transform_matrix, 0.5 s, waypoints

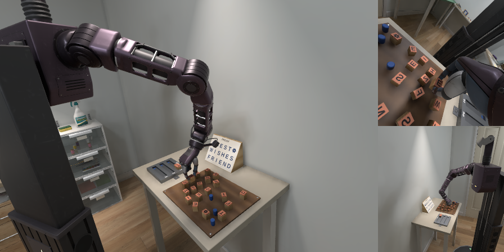R 241 -345 62, 0 0 -100, -87 50 0, 9, tips 13 24 104, 13 54 105, 6 37 53, -8 35 48, -18 34 44. Base. Camera -355 -658 491, 85 42 -30, 41 -91 -11
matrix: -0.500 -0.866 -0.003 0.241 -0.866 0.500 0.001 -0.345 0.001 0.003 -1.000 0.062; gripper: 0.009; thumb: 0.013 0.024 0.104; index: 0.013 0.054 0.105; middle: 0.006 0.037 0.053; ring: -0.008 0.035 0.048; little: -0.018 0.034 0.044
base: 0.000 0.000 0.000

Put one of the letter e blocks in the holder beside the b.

matrix: -0.500 -0.866 0.004 0.343 -0.866 0.500 0.002 -0.228 -0.004 -0.003 -1.000 0.059; gripper: 0.000; thumb: 0.014 0.036 0.101; index: 0.015 0.043 0.102; middle: 0.006 0.038 0.053; ring: -0.009 0.036 0.046; little: -0.018 0.035 0.043
